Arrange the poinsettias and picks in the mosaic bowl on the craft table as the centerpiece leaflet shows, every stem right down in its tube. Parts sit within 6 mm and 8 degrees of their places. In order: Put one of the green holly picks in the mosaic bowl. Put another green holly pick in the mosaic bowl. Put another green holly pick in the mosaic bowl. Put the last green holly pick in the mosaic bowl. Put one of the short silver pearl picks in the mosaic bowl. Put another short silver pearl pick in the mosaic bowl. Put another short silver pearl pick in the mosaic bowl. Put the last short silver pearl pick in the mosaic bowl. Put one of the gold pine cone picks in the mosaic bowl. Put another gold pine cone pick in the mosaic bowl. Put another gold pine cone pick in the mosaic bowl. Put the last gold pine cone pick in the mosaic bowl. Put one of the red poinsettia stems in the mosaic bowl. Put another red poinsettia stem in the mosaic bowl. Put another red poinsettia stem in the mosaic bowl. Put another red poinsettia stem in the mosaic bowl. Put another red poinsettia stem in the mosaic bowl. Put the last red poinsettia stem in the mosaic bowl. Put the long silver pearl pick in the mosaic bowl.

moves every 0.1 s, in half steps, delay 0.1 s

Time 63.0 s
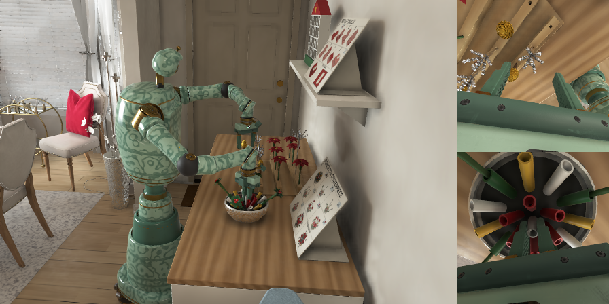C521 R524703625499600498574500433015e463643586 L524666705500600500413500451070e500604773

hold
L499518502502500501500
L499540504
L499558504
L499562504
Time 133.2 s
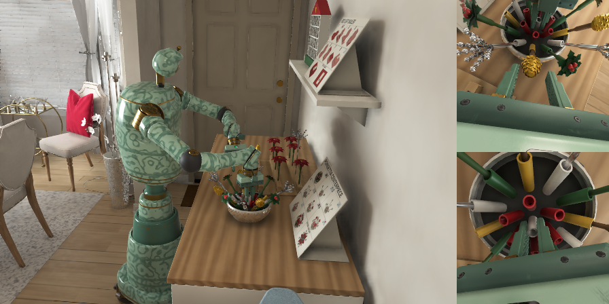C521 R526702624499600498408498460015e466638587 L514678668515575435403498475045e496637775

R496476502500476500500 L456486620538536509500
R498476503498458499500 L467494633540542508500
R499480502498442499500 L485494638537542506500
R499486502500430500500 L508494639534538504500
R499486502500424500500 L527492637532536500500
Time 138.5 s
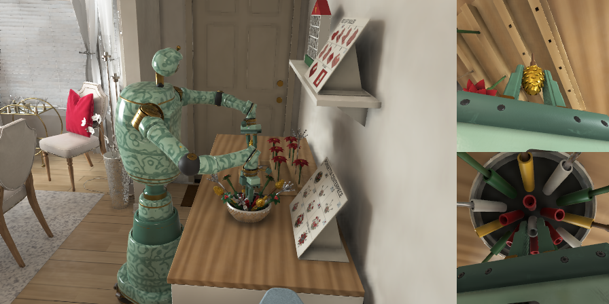C521 R526702624499600498541499409015e464643588 L532677726511596474426525563031e488624801

L459502377471508490500e513528470
L459496377471506490500
L457488376470504491500
L457480378468502493500
L457474378467500495500
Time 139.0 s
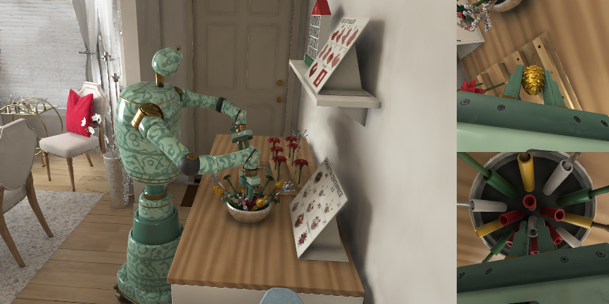C521 R526702624499600498541499409015e464643588 L521676694516585450432546557031e492632791

L461478381469500496500
L469492386473500496500
L480508402478500497500
L492524427487500498500
L501528452
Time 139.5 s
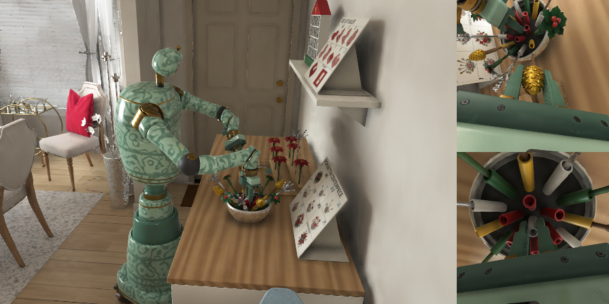C521 R526702624499600498541499409015e464643588 L515675668518573434433558546031e494642775

L503520478
L502508494
hold
hold
L500500500
L501504498498500499500
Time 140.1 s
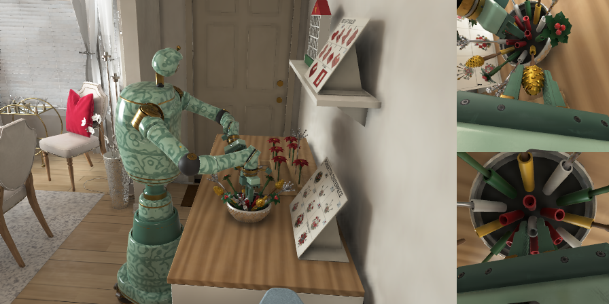C521 R526702624499600498541499409015e464643588 L515678665518572433433559546031e493644772

L502506497
L502508494
L500508493
L500508493
L502508494
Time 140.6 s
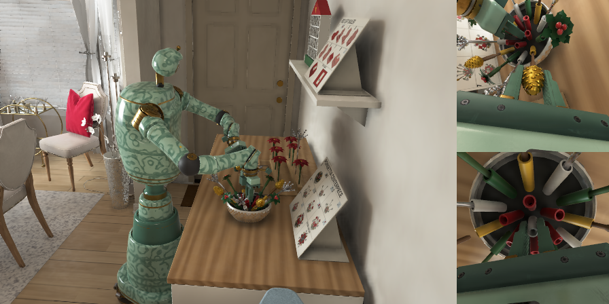C521 R526702624499600498541499409015e464643588 L516680663519572433433559545031e493645771

L503508492
L503508492
L500508493
L500506493
L502506494
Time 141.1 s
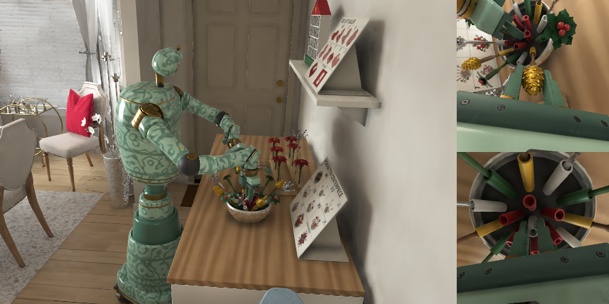C521 R526702624499600498541499409015e464643588 L516682661518572433433559545031e493646768

L503508492
L500508493
L500508493
L500508493
L501508491
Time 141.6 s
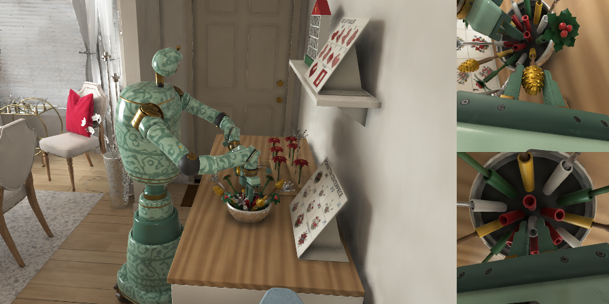C521 R526702624499600498541499409015e464643588 L517685659519572433433559545031e493647766

L500508493
L502508494
L502506494
L502506494
L501508491
